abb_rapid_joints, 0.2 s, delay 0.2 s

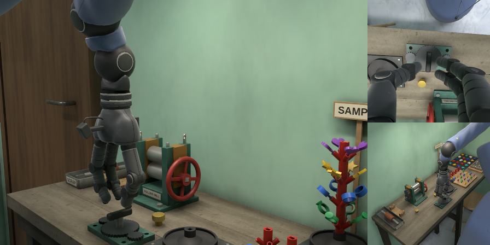R joints 132 35 -117 136 -64 22 88, 527 -124 907, 0 2 -100, -18 98 2, 28, tips 0 -26 177, 15 25 178, -15 24 178. Torso joints 501. Camera 226 -844 1172, 53 83 -15, 84 -54 -1
MoveAbsJ [131.6,34.7,-116.9,136.0,-64.1,21.8,87.9], vmax, fine, tool0;
g_MoveTo 27.9;
Set_thumb [0.0,-26.1,176.8];
Set_index [15.2,24.7,178.1];
Set_middle [-15.2,23.9,177.6];
Set_torso [501.1];

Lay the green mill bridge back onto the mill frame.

MoveAbsJ [129.1,33.7,-118.5,136.5,-63.4,18.0,89.0], vmax, fine, tool0;
g_MoveTo 28.2;
Set_thumb [0.0,-26.1,177.5];
Set_index [15.2,24.8,178.2];
Set_middle [-15.2,24.3,177.7];
Set_torso [500.1];
